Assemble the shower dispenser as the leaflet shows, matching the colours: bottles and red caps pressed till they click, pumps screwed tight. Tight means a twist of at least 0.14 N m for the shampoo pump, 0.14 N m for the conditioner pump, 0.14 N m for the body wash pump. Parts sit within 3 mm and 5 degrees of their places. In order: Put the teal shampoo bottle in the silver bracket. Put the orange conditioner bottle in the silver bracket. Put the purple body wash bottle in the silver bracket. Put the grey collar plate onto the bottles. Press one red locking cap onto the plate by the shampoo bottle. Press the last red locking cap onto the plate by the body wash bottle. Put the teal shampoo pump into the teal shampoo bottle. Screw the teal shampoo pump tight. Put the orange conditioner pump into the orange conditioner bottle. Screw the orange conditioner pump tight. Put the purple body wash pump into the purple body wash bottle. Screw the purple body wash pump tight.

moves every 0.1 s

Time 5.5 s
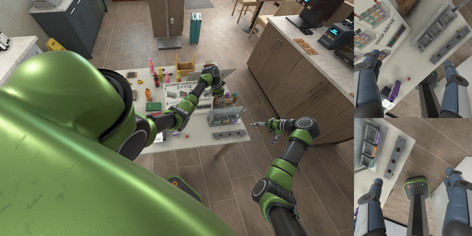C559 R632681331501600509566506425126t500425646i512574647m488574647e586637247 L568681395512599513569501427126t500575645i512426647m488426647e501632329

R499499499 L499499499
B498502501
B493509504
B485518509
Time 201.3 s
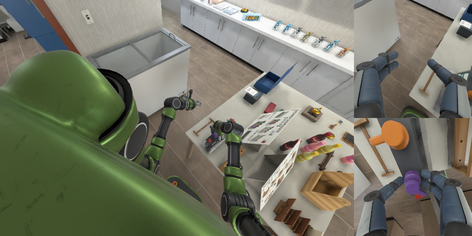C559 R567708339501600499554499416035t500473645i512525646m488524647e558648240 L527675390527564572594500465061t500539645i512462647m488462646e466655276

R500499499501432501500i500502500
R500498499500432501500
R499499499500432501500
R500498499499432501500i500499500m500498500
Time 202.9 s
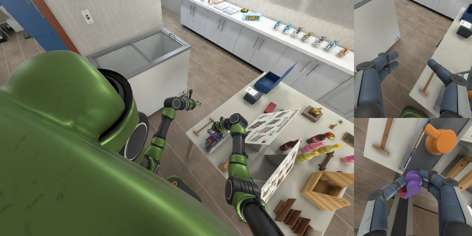C559 R567708339501600499592499462024t500479645i512520646m488519646e562643250 L527675390527564572594500465061t500539645i512462647m488462646e466655276

R500499499501569500500
R500499498501568500500
R501499498501567499500i500492498
R500499499502555499500t500506498i500496499m500496499
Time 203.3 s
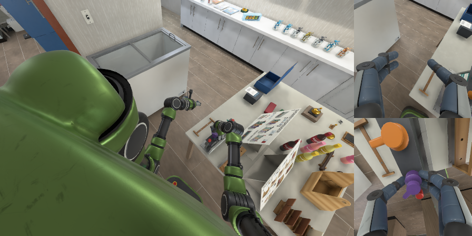C559 R567708339499600498534499406024t500478645i512520646m488519646e557649239 L527675390527564572594500465061t500539645i512462647m488462646e466655276

R500499499502534499500t500501500i500499500m500499500
Rt500499500i500502500m500502500
R501499498500504499500t500498500i500503500m500503500
R500500498500491499500t500497500i500504500m500504500
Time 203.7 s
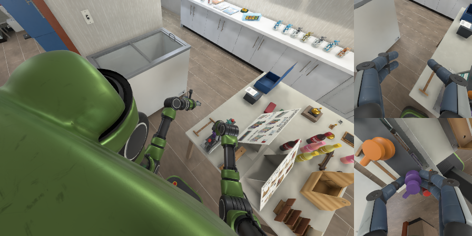C559 R567708340500600500505500400028t500476645i512521646m488521647e555650236 L527675390527564572594500465061t500539645i512462647m488462646e466655276

R500500498500470499500t500493500i500508500m500509500
R500500499500450500500t500492500
R500499499500438500500
R500499499500434501500t500498500i500503500
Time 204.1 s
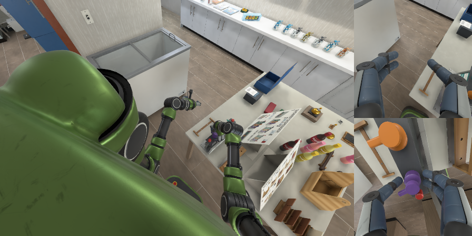C559 R567708339501600499551499414043t500469645i512528647m488529647e558648240 L527675390527564572594500465061t500539645i512462647m488462646e466655276

R500498499500432501500
R500498499500432501500
R500498499500432501500
R499498499500432501500t500505500i500495500m500496500
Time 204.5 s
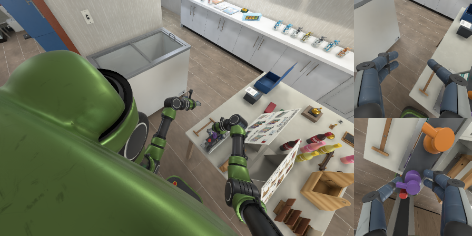C559 R567708339501600500598499479044t500469645i512530647m488529647e562642252 L527675390527564572594500465061t500539645i512462647m488462646e466655276

R499498498499432501500
R499498498499440501500t500510500i500495500m500495500
R500498497499461501500t500504500i500495500m500495500
R500499498499482500500t500504500i500495500m500495500
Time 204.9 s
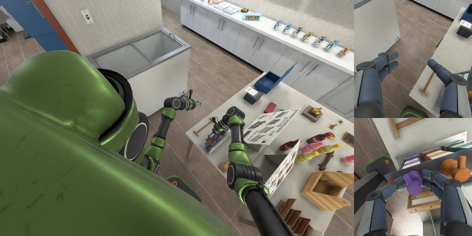C559 R567708339500600501588500548031t500477645i512525647m488525647e564633264 L527675390527564572594500465061t500539645i512462647m488462646e466655276

Rt500503500i500495500m500495500
R500499498500508500500t500505499i500497499m500497499
R500499498500530500500t500513496i500491497m500492497
R500500499500550500500t500515494i500489496m500489496
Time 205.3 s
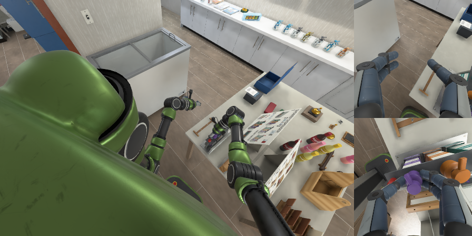C559 R567708339500600500591500541025t500479645i512521646m488521646e564634263 L527675390527564572594500465061t500539645i512462647m488462646e466655276

R500499499500563500500
R501499499500568500500t500515494i500488496m500488496
R501499498500569500500
R501499498501569500500t500516494i500488496
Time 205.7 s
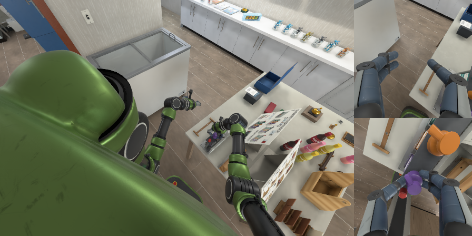C559 R567708339501600499594499466023t500480644i512520646m488520646e562643250 L527675390527564572594500465061t500539645i512462647m488462646e466655276

R501499498501569500500m500489497
R501499498501568500500
R501499498501567500500
R500499498502560499500
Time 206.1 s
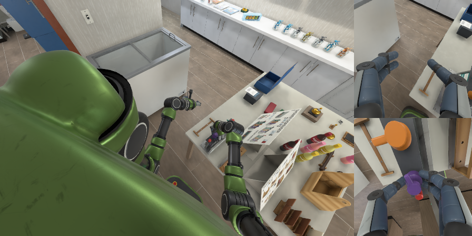C559 R567708339500600498539499408023t500480644i512520646m488520646e557649239 L527675390527564572594500465061t500539645i512462647m488462646e466655276

R500499498502540499500
Rt500515495i500489497m500490497
hold
hold
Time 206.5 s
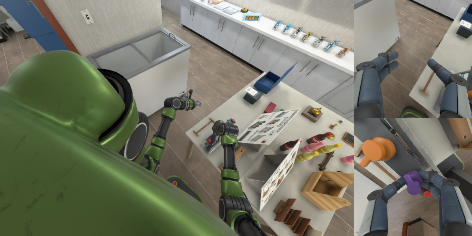C559 R567708340500600500505500400023t500479645i512520646m488520646e555650236 L527675390527564572594500465061t500539645i512462647m488462646e466655276

hold
Rt500509497i500494498m500494498
Rt500502500i500498500m500499500
Rt500499500i500501500m500501500
R500499498500496500500t500498500i500502500m500503500
R500499498500478500500t500497500i500504500m500504500
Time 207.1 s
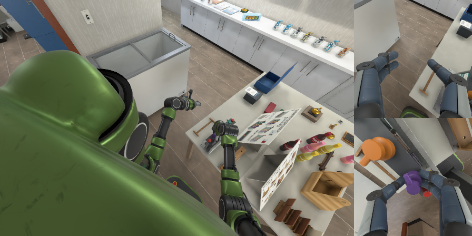C559 R567708340500600500508500400028t500476645i512522646m488522646e555650236 L527675390527564572594500465061t500539645i512462647m488462646e466655276

R500499498500458500500t500497500i500504500m500504500
R500499498500442500500m500503500
R500499499500435501500t500498499
R500499499500432501500
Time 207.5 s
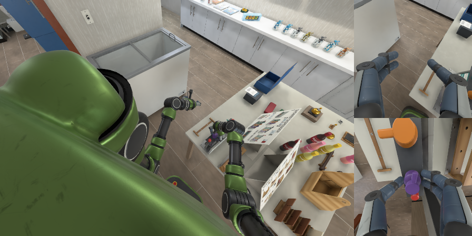C559 R567708339501600499569499427034t500474645i512525646m488525646e558648241 L527675390527564572594500465061t500539645i512462647m488462646e466655276

R500498500500432501500t500499500i500501500m500501500
R500498499500432501500m500501500
R499498499500432501500t500501501i500500501m500500501
R500499498500432501500t500502500i500498500m500498500
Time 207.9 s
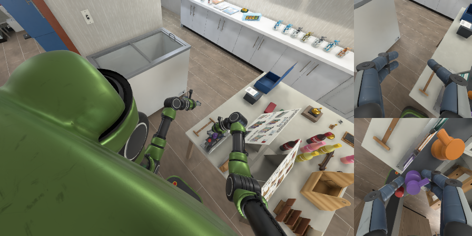C559 R567708339501600501600499501035t500473645i512526647m488526647e563641254 L527675390527564572594500465061t500539645i512462647m488462646e466655276

R500498498499434501500
R499498498499452501500t500504500i500494500m500495500
R499498498499474500500t500504500i500495500m500495500
Rt500504500
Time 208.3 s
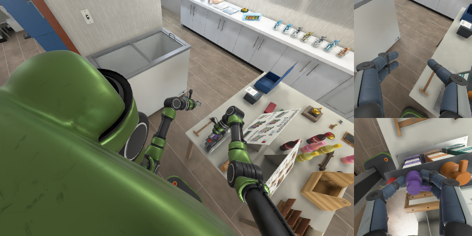C559 R567708339500600500586500551028t500477645i512522647m488522647e564633265 L527675390527564572594500465061t500539645i512462647m488462646e466655276

R500499498500501500500t500504499i500496499m500497499
R500499498500521500500t500509497i500491497m500492497
R500500498500543500500t500512495i500488496m500489496
R500499498500560500500i500490497m500490497
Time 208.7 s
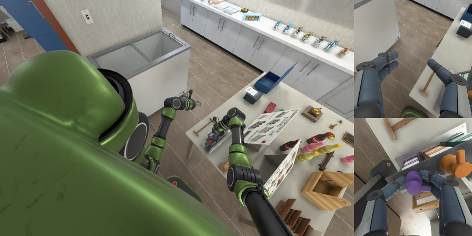C559 R567708339500600500597499524024t500479644i512520646m488520646e564635262 L527675390527564572594500465061t500539645i512462647m488462646e466655276

R500499498500566500500t500512495i500489496m500490496
R500499498500568500500t500514495i500488496m500489496
R500499499500569500500m500488496
R500499498501569500500t500517494i500486495m500487496
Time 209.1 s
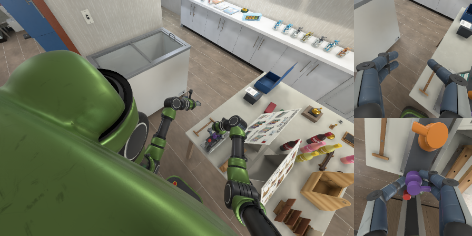C559 R567708339501600499584499445024t500479644i512520646m488520646e561644248 L527675390527564572594500465061t500539645i512462647m488462646e466655276

R500499498501569500500
R500499498502568500500
R500499498502565500500t500515495i500488496m500489497
R500498498502548500500t500506498i500495499m500496499
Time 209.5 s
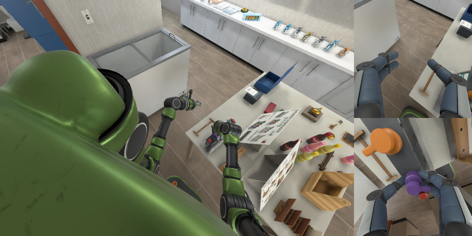C559 R567709339500600499519499402024t500479644i512519646m488519646e556649238 L527675390527564572594500465061t500539645i512462647m488462646e466655276

Rt500499500i500501500m500501500
Rt500498500i500502500m500502500
R500499499500501499500t500498500i500504500m500503500
R500499499500484499500t500498500i500504500m500504500
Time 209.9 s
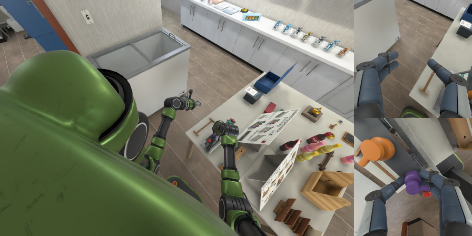C559 R567708340500600500507500400029t500475645i512522646m488522646e555650236 L527675390527564572594500465061t500539645i512462647m488462646e466655276

R500499498500462499500
R500499498500444500500
R500499499500435501500
R500499500501433501500
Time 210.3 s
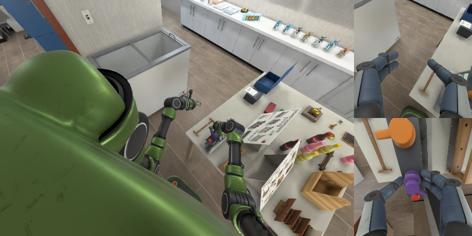C559 R567709339501600499566499425033t500474645i512524646m488524646e558648241 L527675390527564572594500465061t500539645i512462647m488462646e466655276

R500498500501432501500
R500498499500432501500i500502500m500502500
R499498498500432501500t500500501i500501500m500501500
R500499498499432501500
